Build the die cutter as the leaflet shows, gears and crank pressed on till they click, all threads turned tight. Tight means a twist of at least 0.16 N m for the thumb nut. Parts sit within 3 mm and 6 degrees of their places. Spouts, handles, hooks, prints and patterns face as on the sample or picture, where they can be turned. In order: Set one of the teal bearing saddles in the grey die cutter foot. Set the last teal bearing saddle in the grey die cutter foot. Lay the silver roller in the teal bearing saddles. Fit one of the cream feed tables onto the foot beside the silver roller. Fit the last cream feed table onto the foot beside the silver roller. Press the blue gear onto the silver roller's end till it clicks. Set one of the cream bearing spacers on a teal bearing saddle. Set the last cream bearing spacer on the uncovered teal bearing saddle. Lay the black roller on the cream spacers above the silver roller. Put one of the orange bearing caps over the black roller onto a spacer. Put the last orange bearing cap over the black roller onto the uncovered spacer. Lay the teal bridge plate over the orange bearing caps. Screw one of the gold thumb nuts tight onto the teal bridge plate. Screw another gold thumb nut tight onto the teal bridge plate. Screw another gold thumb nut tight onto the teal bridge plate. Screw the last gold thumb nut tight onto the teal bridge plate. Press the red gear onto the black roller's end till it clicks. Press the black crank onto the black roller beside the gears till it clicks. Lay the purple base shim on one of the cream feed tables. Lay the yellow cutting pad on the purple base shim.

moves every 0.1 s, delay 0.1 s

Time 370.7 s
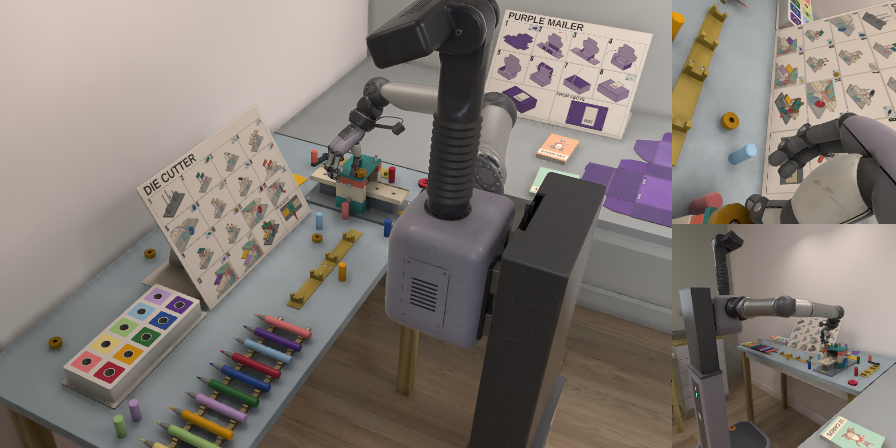C536 R504720602500600500416500446027t516522604i520561605m506562606r492534555e576664570

R523499503t499496500
R525499496t500496500
R519499494t501496501
R511500495t503497501
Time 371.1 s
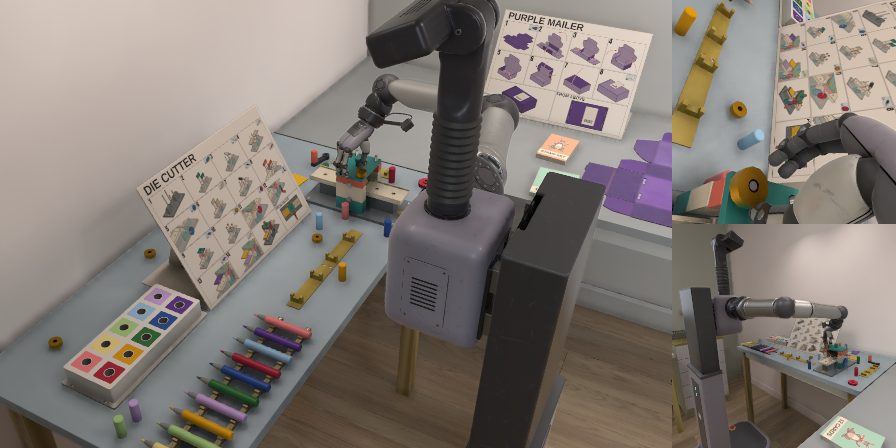C536 R510720606500600500416500446030t510519604i520561605m506562606r492534555e579666569

hold
Rt501500500
Rt500501500
hold
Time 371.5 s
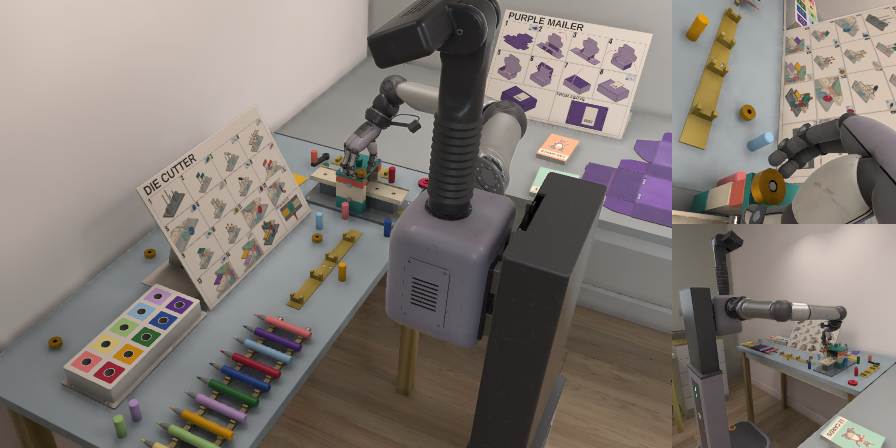C536 R513720605500600500416500446033t513516605i520561605m506562606r492534555e582668568

hold
R498499498
R496498497
R494498497
R493499496
